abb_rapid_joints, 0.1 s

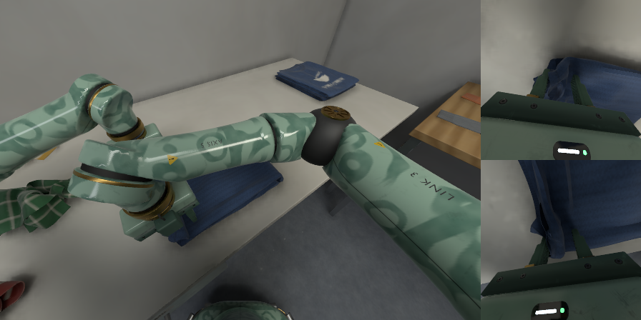R joints 102 -15 -88 98 -137 122 35, 346 131 830, 4 -6 -100, 58 -81 7, 43. L joints 87 53 -66 116 -140 121 52, 504 237 829, 4 -6 -100, 57 -82 7, 42. Torso joints 168. Base. Head 0 50. Camera 225 0 1194, 64 0 -77, 0 -100 0
T_ROB_R: MoveAbsJ [102.2,-14.7,-87.6,97.9,-136.9,121.5,35.0], vmax, fine, tool0;
T_ROB_R: g_MoveTo 42.5;
T_ROB_L: MoveAbsJ [86.7,53.4,-65.8,115.8,-139.6,120.9,52.2], vmax, fine, tool0;
T_ROB_L: g_MoveTo 42.3;
Set_torso [167.8];
Set_base [0.0,0.0,0.0];
Set_head [-0.1,50.0];

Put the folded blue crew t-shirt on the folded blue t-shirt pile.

T_ROB_R: MoveAbsJ [101.7,-14.5,-88.1,98.0,-137.2,121.1,35.2], vmax, fine, tool0;
T_ROB_L: MoveAbsJ [86.0,53.4,-65.9,115.6,-139.9,120.2,52.4], vmax, fine, tool0;
Set_base [-0.1,0.1,0.0];
